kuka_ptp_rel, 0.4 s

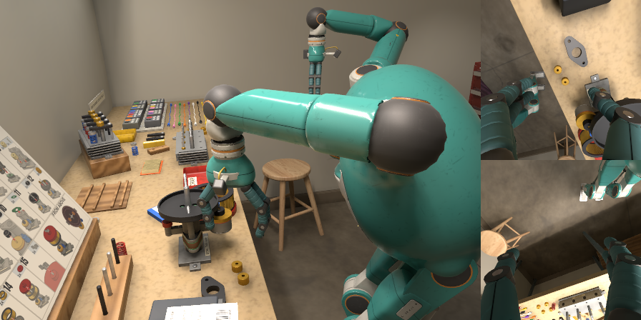R joints 103 135 -53 132 128 -101 -60, 247 -401 1081, 0 0 -100, 0 100 0, 126, tips 0 -75 146, 12 74 147, -12 74 147. L joints 112 121 -82 128 -70 88 32, 329 406 983, 0 -2 -100, 100 -1 0, 85, tips 0 52 146, 12 -51 148, -12 -51 147. Torso joints 416. Base. Camera 125 1020 1374, 27 -89 -37, -96 -26 -6

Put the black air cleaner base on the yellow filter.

L: PTP_REL {A1 5.28, A2 -13.68, A3 10.32, A4 -13.03, A5 5.25, A6 14.08, A7 -19.24}
L: GRIP(126.1)
L: SET_thumb({thumb_x 0.0, thumb_y 13.4, thumb_z -1.1})
L: SET_index({index_x 0.0, index_y -12.3, index_z -0.6})
L: SET_middle({middle_x 0.0, middle_y -12.3, middle_z -0.5})
